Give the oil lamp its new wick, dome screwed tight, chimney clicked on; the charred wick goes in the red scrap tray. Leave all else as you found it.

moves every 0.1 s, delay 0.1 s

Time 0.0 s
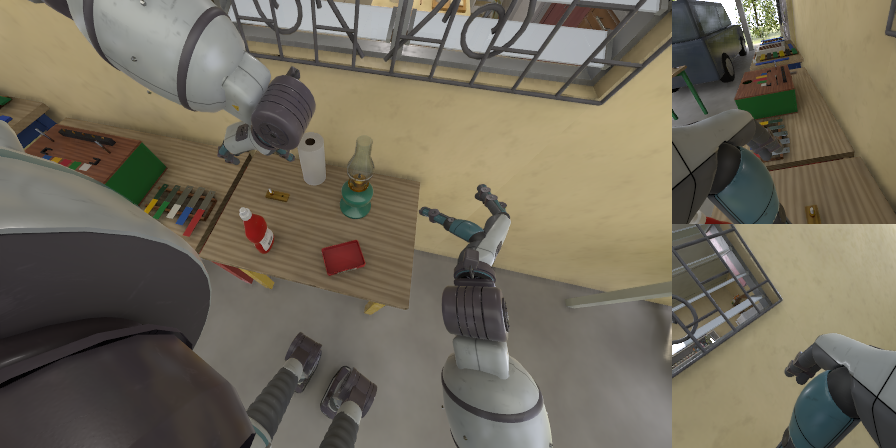C564 R568610318476536590595488530119t521486652i530630654m506630655e572642157 L451610355502593536600500494119t521513652i530370654m506370654e384505346

hold
R500497500 L500497500e504491500
R500490501e501492501 L500491501e510475500
R501481501501500500500e502484501 L501481501501500500500e515459499
R501474500e502478502 L501474501e515451497
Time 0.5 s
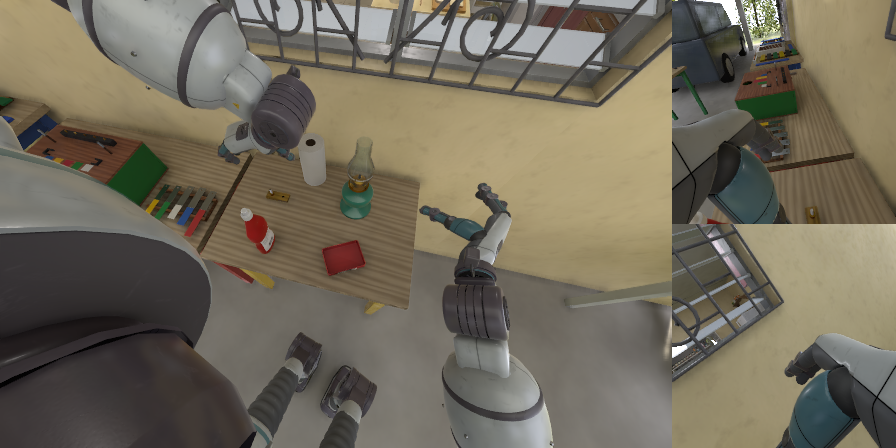C564 R569609319476536590595488530119t521486652i530630654m506630655e573643158 L451610356503593536600499494119t521513652i530370654m506370654e386503346

R501469500e503476503 L501468500e513449494
R500469500500500499500e502475503 L500470500500500500500e511453494
R500474500e502475500 L500474500e510459495
R500477500e501475499 L499477500e510462495
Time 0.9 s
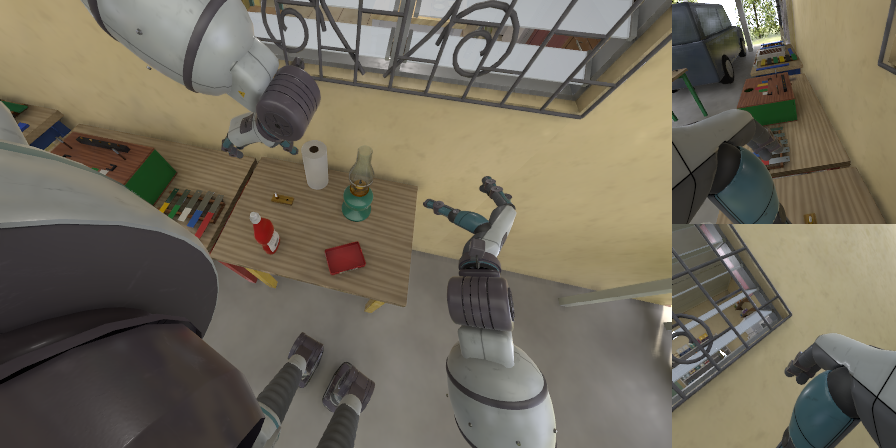C564 R571608322476535591594487530119t521486652i530630654m506630655e576645163 L453608360503593538600499494119t521513652i530370654m506370654e393494347

R500478501e501474498 L500478500500500500500e510464495
R500477500e501473498 L500477500e511463495
R499479499e501473497 L500478500e512463494
R499482499e501473496 L499481499e514464494
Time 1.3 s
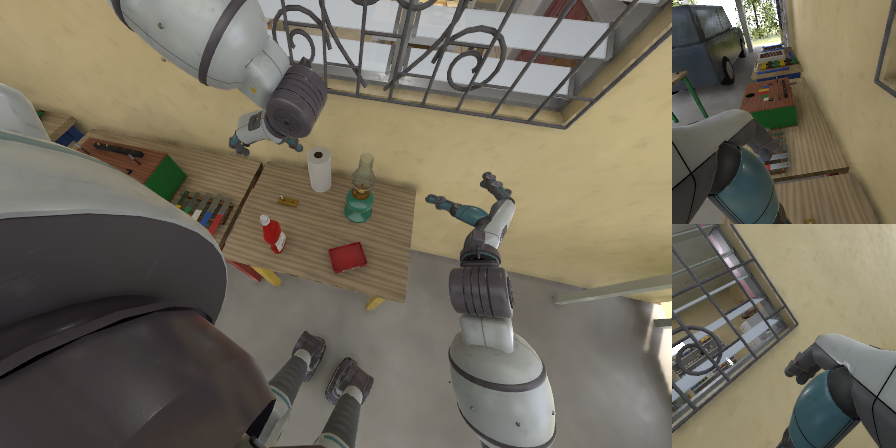C564 R574610328476535591594487530119t521486652i530630654m506630655e579644168 L457611365503592538600499494119t521513652i530370654m506370654e401488350

R499489499e500473493 L499488499499500500500e517469496
R500498499499500501500e500481493 L499497499498500501500e516480499
R500505499e499492495 L500502499e511492501
Re500500498 L499504499
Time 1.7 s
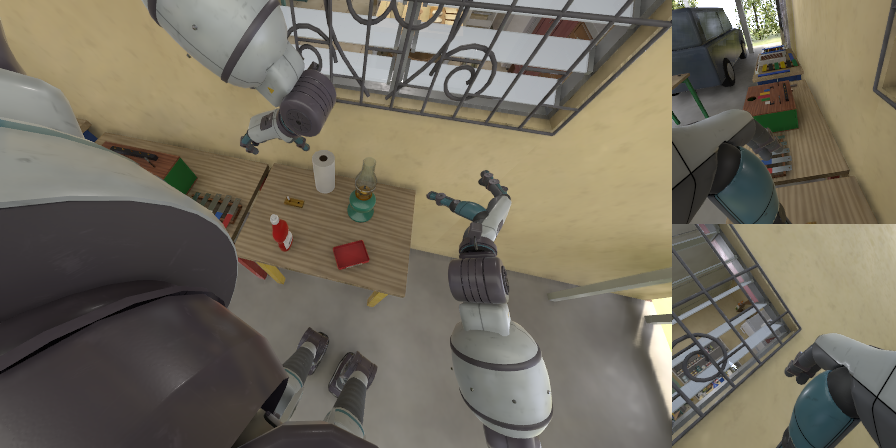C564 R577616333476535590595488530119t521486652i530630654m506630655e582645171 L459616370502593537600500494119t521514652i530370654m506370654e409487354

hold
hold
hold
R500499500 B498500500
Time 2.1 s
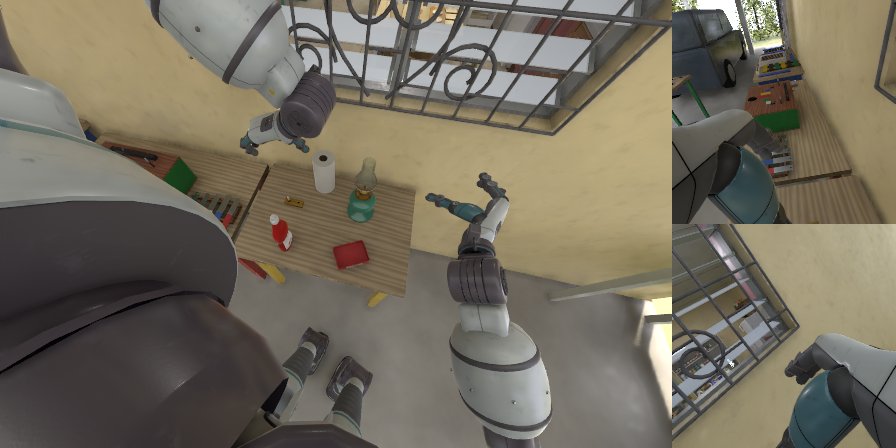C564 R577616332476536590595488530119t521486652i530630654m506630655e582645170 L459616369502593536600500494119t521514652i530370654m506370654e410487354

B488499500
B472499500
B456498500
B447498500
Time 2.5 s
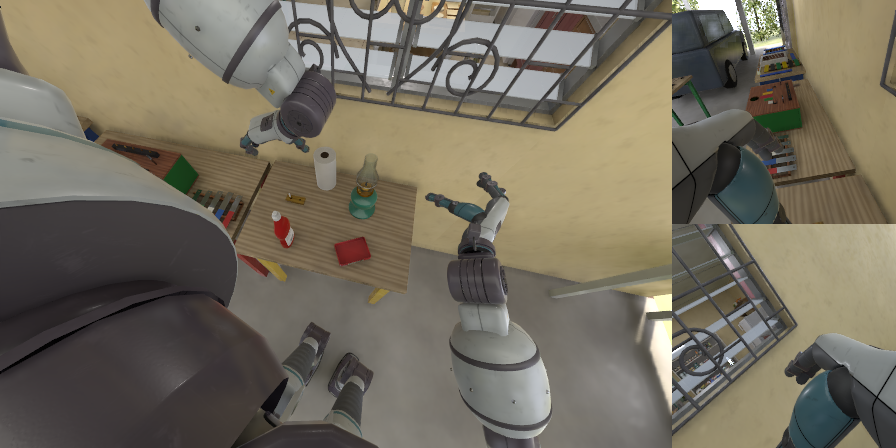C564 R576617332476536590595488530119t521486652i530630654m506630655e581644168 L459617369502594535600500494119t521514652i530370654m506370654e409487352

B445497501
B451497501
B465498500
B484499499
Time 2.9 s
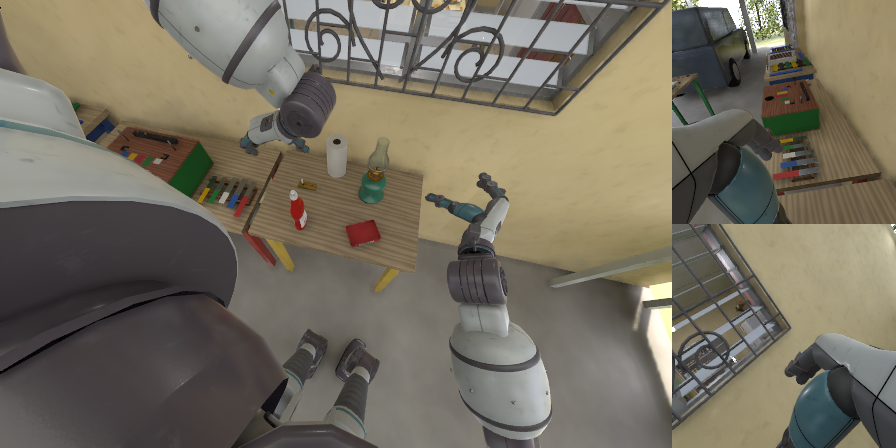C563 R577615333476535590595487530119t521486652i530630654m506630655e583645172 L460616370503593537600500494119t521514652i530370654m506370654e411487356

hold
hold
hold
hold
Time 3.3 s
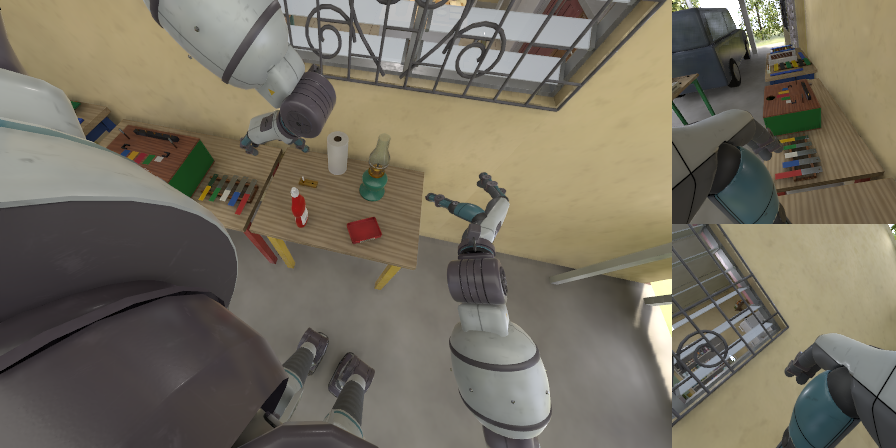C564 R577616332476536590595488530119t521486652i530630654m506630655e581645169 L459617369502593536600500494119t521514652i530370654m506370654e409487353

hold
hold
hold
hold
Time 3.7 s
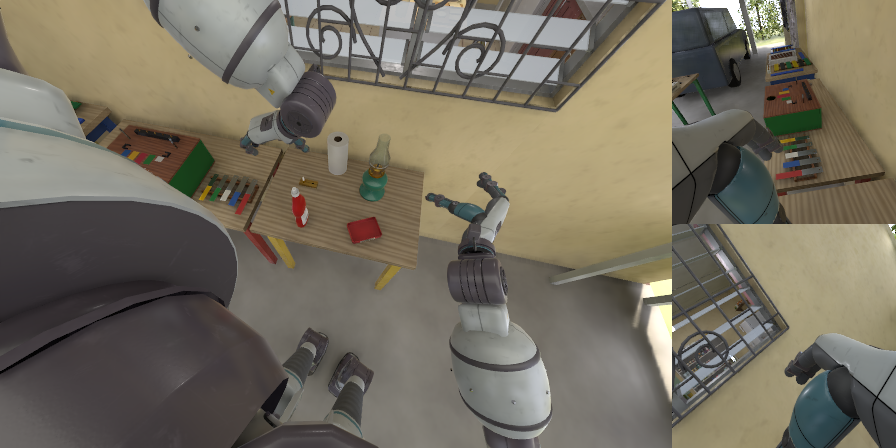C563 R577616332476536590595488530119t521486652i530630654m506630655e582645170 L459616369502593536600500494119t521514652i530370654m506370654e410487355

hold
hold
hold
Li501500500
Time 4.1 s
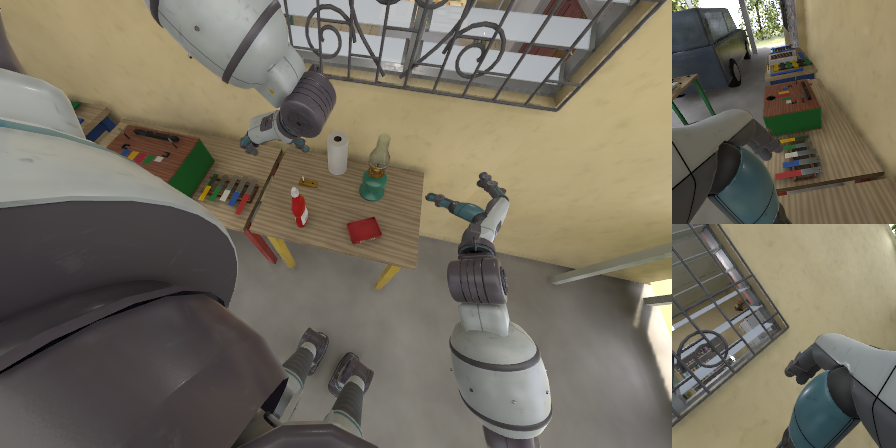C564 R577616332476536590595488530119t521486652i530630654m506630655e582645170 L459616369502593536600500494119t521514652i530370654m506370654e410487354

Li502500500m501500500
Li503500500m503500500
hold
hold
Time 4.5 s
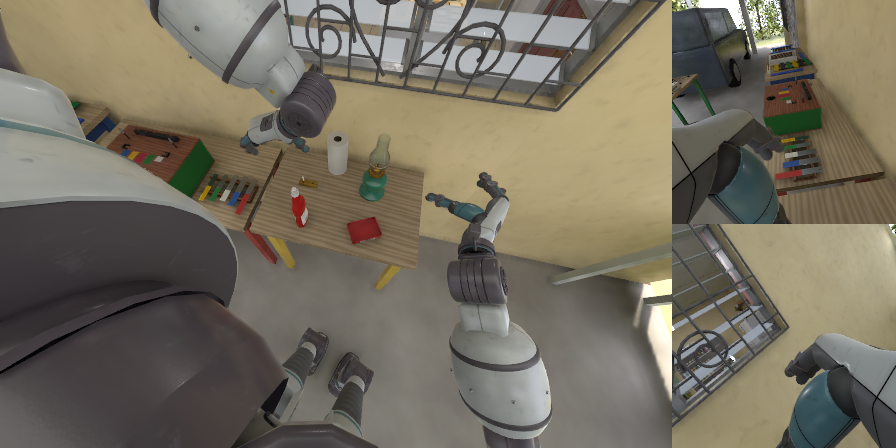C564 R577616332476536590595488530119t521486652i530630654m506630655e582645170 L459616369502593536600500494119t521514652i532371654m508370654e410487354

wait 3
Rt500499500i500502500
Rt500492497i500510496m500505498
Rt500482490i500520488m500514491
Rt502475483i500525481m500521485
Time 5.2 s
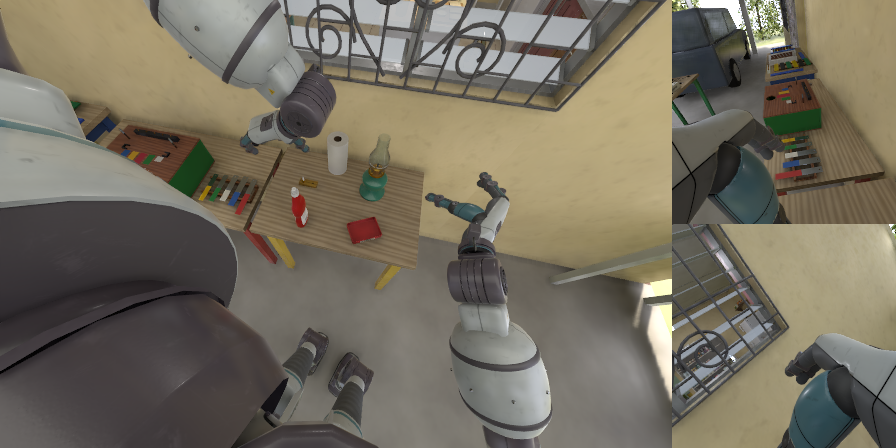C564 R577616332476536590595488530119t521484651i530632653m506631654e582645170 L459616369502593536600500494119t521514652i533371654m509370654e410487354

Rt500477482i500516485m500521483
Rt499487488i500512487m500512488
Rm500510491
Rt500498496
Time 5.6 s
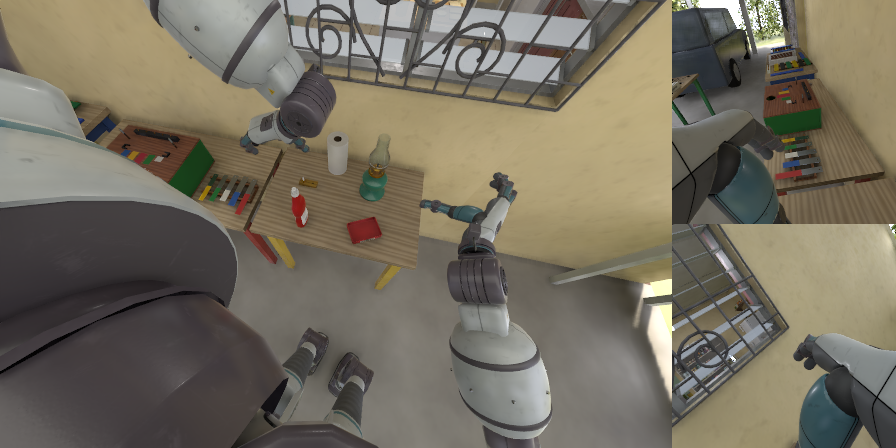C564 R577616332476536590595488530119t522457633i530656634m506655636e582645170 L459616369502593536600500494119t521514652i533371654m509370654e410487354

hold
Rt500499499
hold
L500501500500499499500
L500502499500497497500
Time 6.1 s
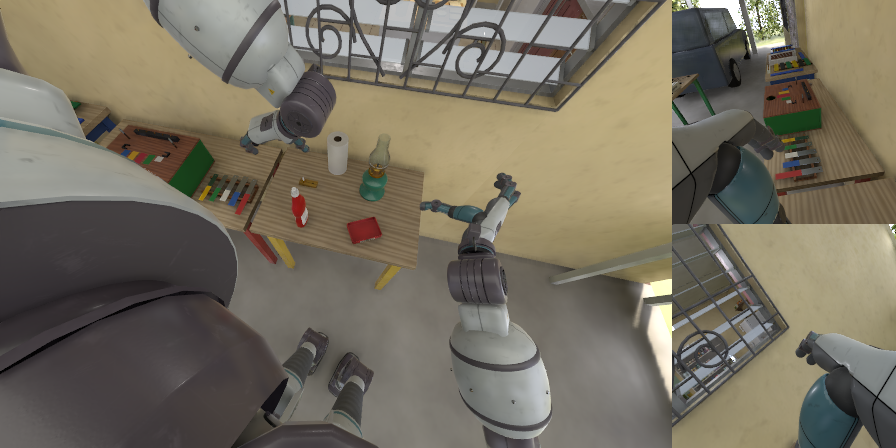C564 R577616332476536590595488530119t521455630i530660630m506661631e582645170 L459616369503593536600499495119t521514652i533371654m509370654e410487354

L499502499499496496500e493500497
L499502499499495495500
L500502498499494494500e490501496
R500500500 L501503497499492493500
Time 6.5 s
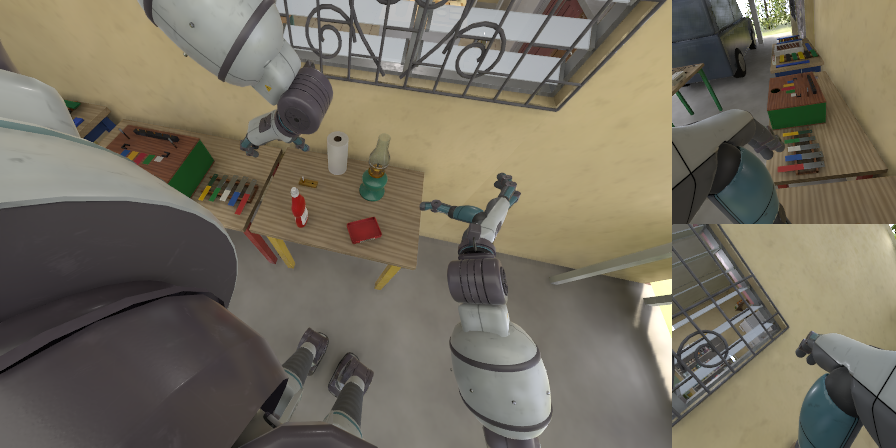C564 R577616332476536590595488530119t521455630i530660630m506661631e582645170 L459617369506593536600494500119t521514652i533371654m509370654e407487353

L501503498499491492500e486501495
L501504498498491490500e484503493
L502503497498489489500e480503492
L504503497498488488500e477503491
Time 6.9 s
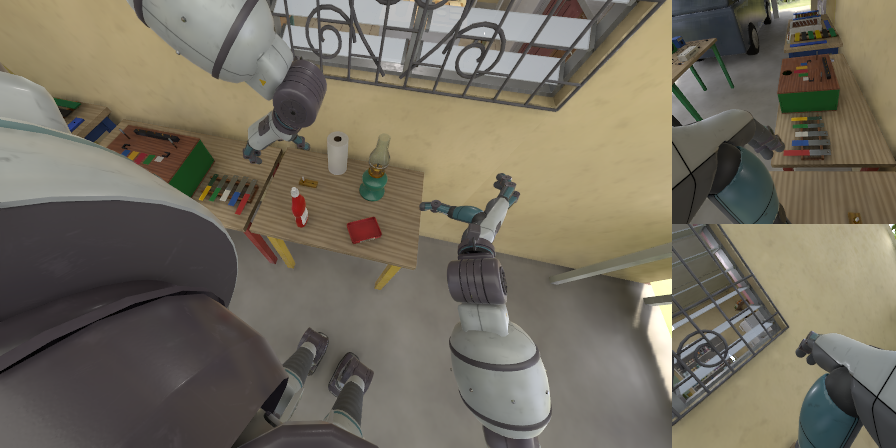C564 R577616333476535590595488530119t521455630i530660630m506661631e582645170 L460619368514593535597480515119t521514652i533371654m509370654e400489351

L505505497497487487500e477505491
L507504498497486485500e475506489
L510500498498484484500i501500500e473506488
L511502497497483483500e475511489
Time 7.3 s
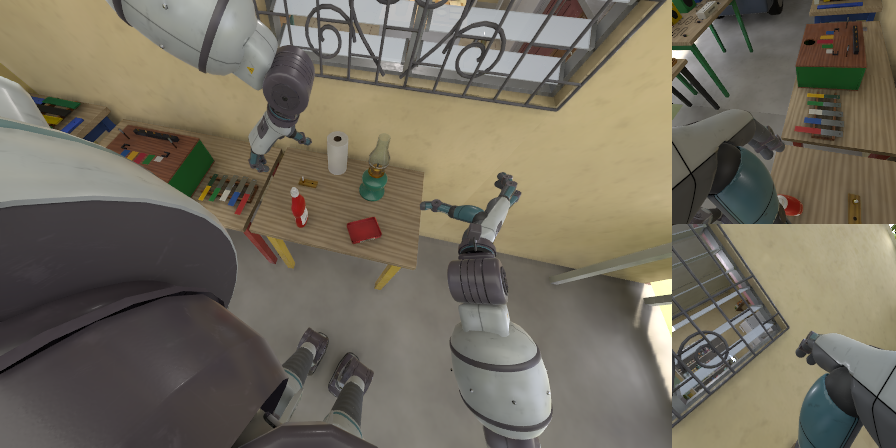C564 R577616332476536590595488530119t521455630i530660630m506661631e582645170 L464620367525590536586462535119t521514652i533371654m509370654e390491347

L513501498496482482500e471513487
L515498500496481481500e469512485
L517498500496480480500e469515485
L520495502496479479500e470518485
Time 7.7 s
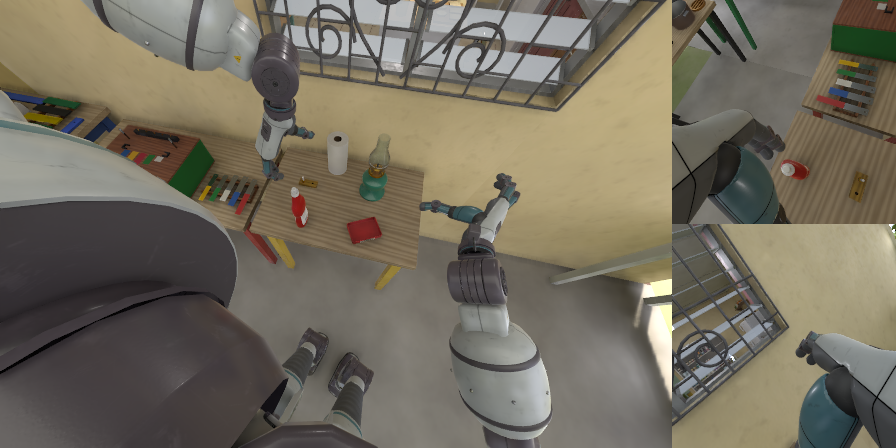C564 R577616332476536590595488530119t521455630i530660630m506661631e582645170 L469619366536585539565447555119t521514652i534371654m509370654e382494343

L522493504495478477500e470521484
L523491506494477476500e469524483
L522493504494477477500e472522484
L518500500493478479500e481518488
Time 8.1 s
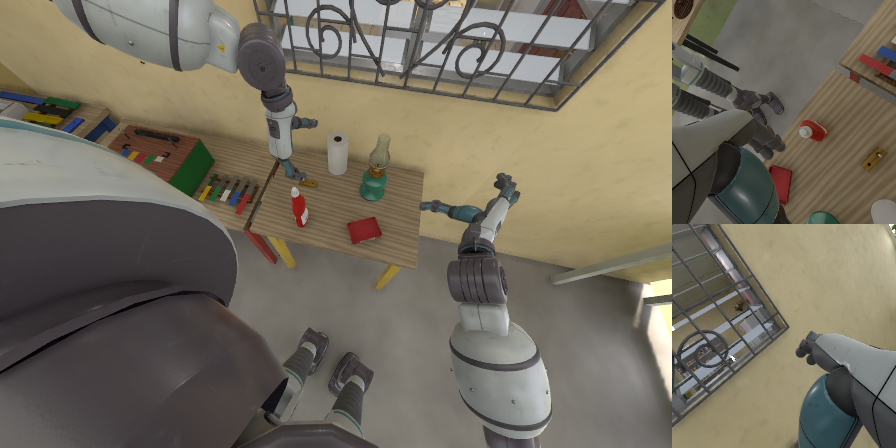C564 R577616332476536590595488530119t521455630i530660630m506661631e582645170 L478616369547575547526437573119t521514652i534371654m509370654e371502337

L514508495493478481500e485512490
L513510493492477482500e488510492
L512509493491476482500e488510492
L511507494490476481500e490510492
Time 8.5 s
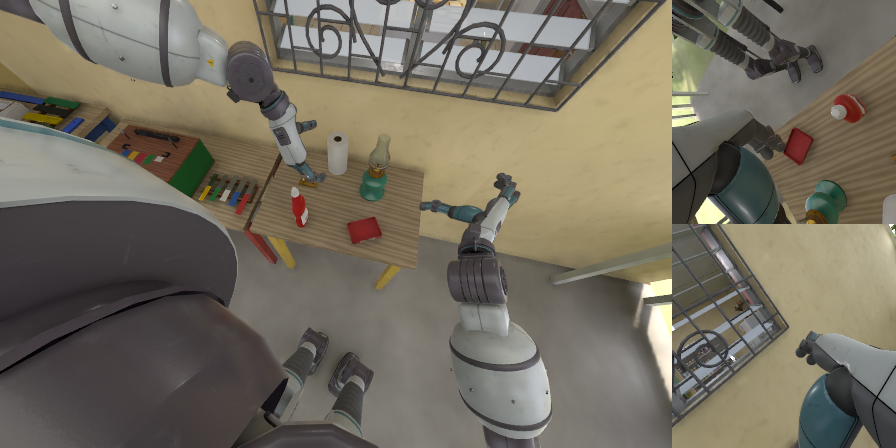C564 R577616332476536590595488530119t521455630i530660630m506661631e582645170 L485618367549567556479446582119t521514652i534371654m509370654e364508333

L510506495489476480500e490511492
L509505495488476480500e489512492
L508502497487475479500
L507502497486474479500
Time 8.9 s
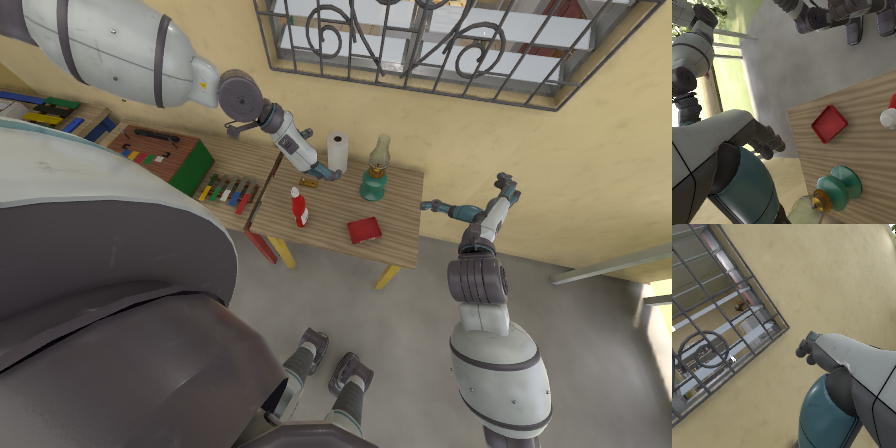C564 R577616332476536590595488530119t521455630i530660630m506661631e582645170 L489620366546563562440471574119t521514652i534371654m509370654e360511330

L505500498486474478500
L503497500486475478500e489512491
L502496501485475477500e487519490
L499495502485475476500e490516492
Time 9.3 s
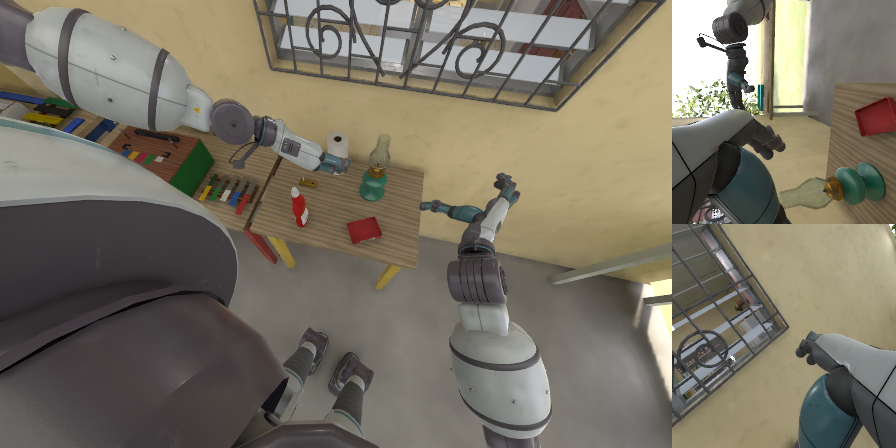C564 R577616332476536590595488530119t521455630i530660630m506661631e582645170 L490619366542563565413507549119t521514652i534371654m509370654e357515327

L495494504485475476500e491514492
L492494505485475475500e491513493
L489492506486476474500
L485491506487476474500
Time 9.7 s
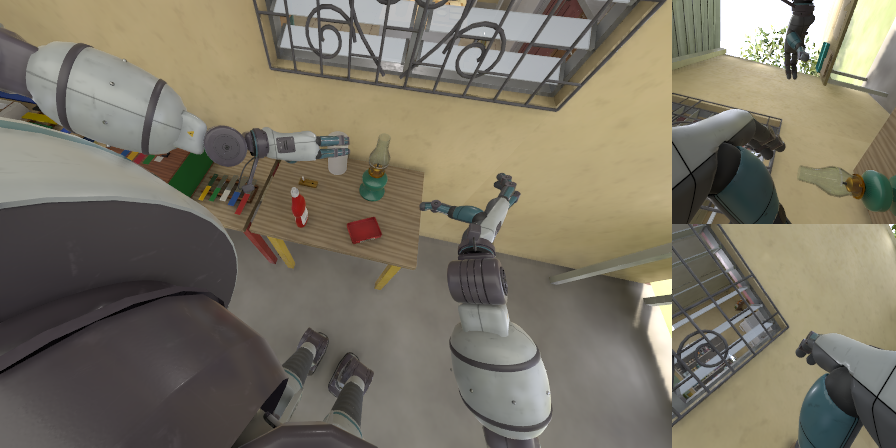C564 R577616332476536590595488530119t521455630i530660630m506661631e582645170 L488616368541563566410541517119t521514652i534371654m509370654e354519325

L481493505487476474500
L477492505488476474500
L474492505489477473500
L471492504490478473500
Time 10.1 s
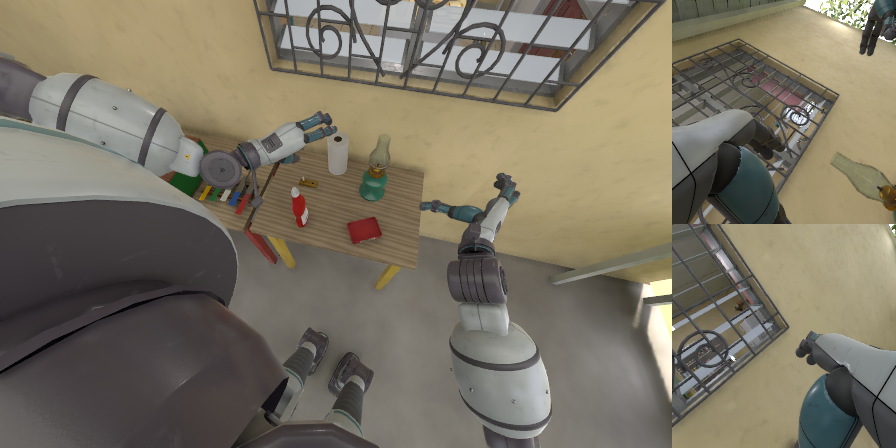C564 R577616332476536590595488530119t521455630i530660630m506661631e582645170 L480613371543560568432571480119t521514652i534371654m509370654e352523323

L468493502492478473500e494517493
L464493500493478473500e494517492
L461494498494478473500e495519492
L459494496496479474500e496516495
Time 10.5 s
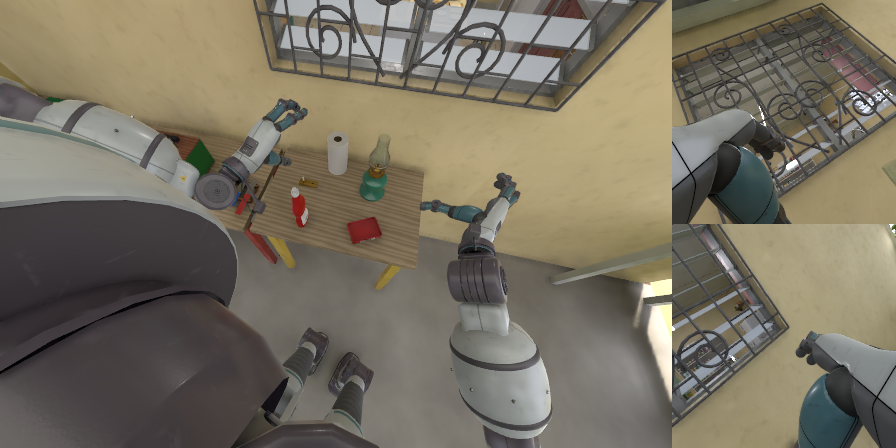C564 R577616332476536590595488530119t521455630i530660630m506661631e582645170 L466609371544552573473585455119t521514652i534371654m509370654e350528320

L458493493498479475500e497517496
L456494490499479475500e496518496
L466500495499480480500
L489512510495483490500
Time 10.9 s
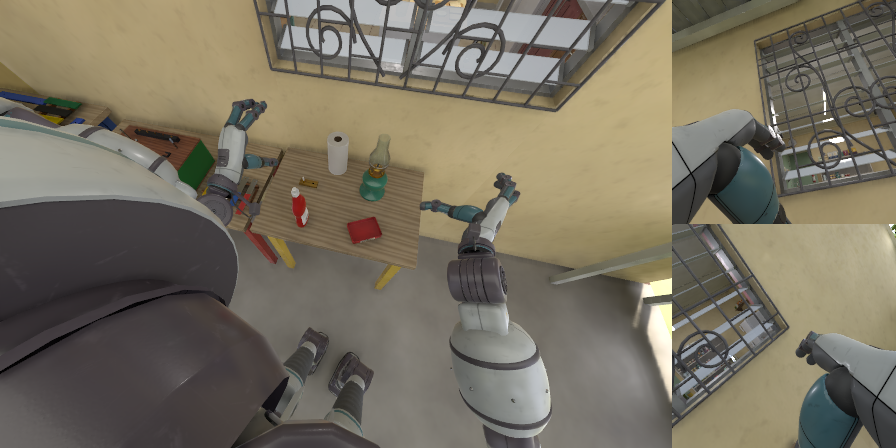C564 R577617333476536590595488530119t521455630i530660630m506661631e582645170 L447607369538539584522584451119t521514652i534371654m509370654e348536319

L510522523490485499500
L522524527487488502500
L526523524486490501500e508547504
L528520520485492500500
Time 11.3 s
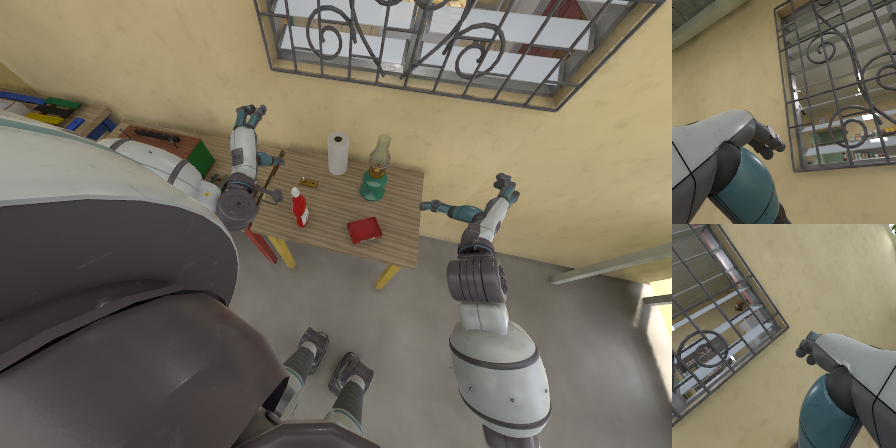C564 R577617333476536590595488530119t521455630i530660630m506661631e582645170 L452615377525550583531577445119t521514652i534371654m509370654e349550318

L530519517484494500500
L532515515484497499500
L534515512484499499500e515538503
L535512508484500498500e516537503
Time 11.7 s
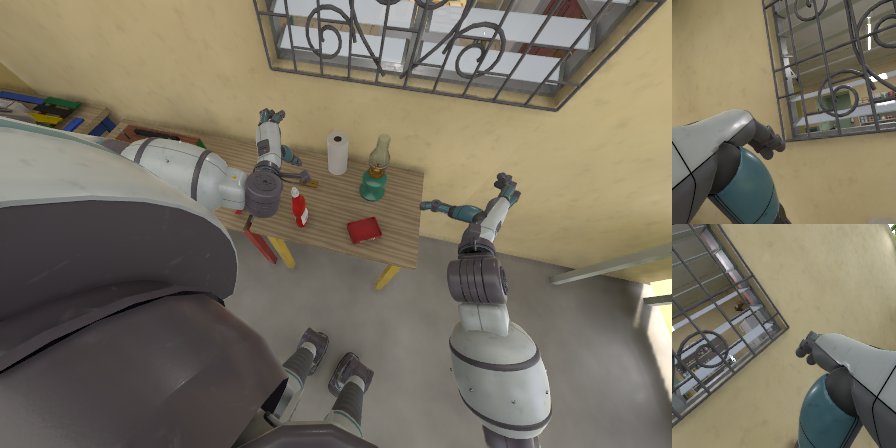C564 R577616332476536590595488530119t521455630i530660630m506661631e582645170 L463623383519567572537563432119t521514652i534371654m509370654e354566320

L536509505485501497500e518535504
L537506504486503496500e519531505
L538503502486504496500e519529505
L538501500487505496500e519528505
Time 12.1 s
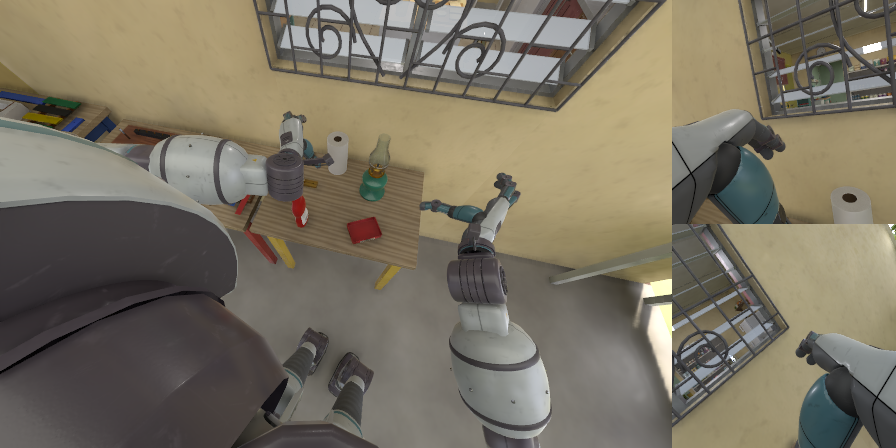C564 R577616332476536590595488530119t521455630i530660630m506661631e582645170 L478627385523579556538546420119t521514652i534371654m509370654e361581322

L538498499488506496500e520525505
L536497497489507495500e519524503
L535494496490507495500e519521504
L534494494490507495500e519520504
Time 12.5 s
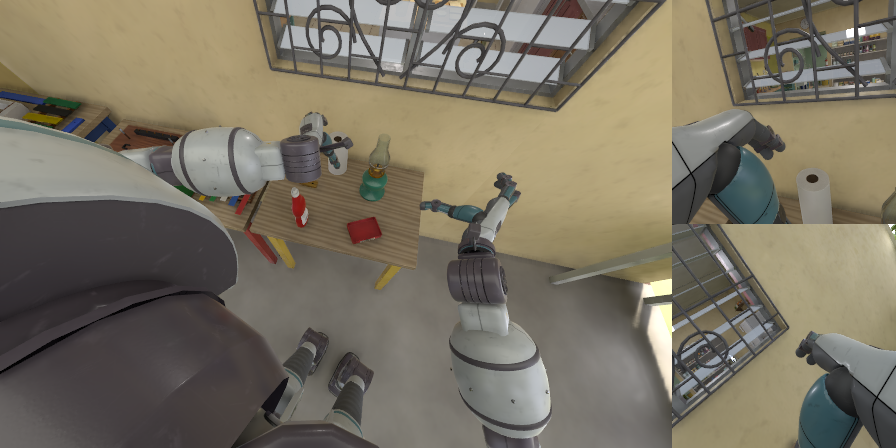C564 R577616332476536590595488530119t521455630i530660630m506661631e582645170 L493627383532586540534529410119t521514652i534371654m509370654e370592324

L533490495491507494500e519518505
L531490494492507494500e518516504
L529491493493507495500e517515504
L526487494494507495500e516513503
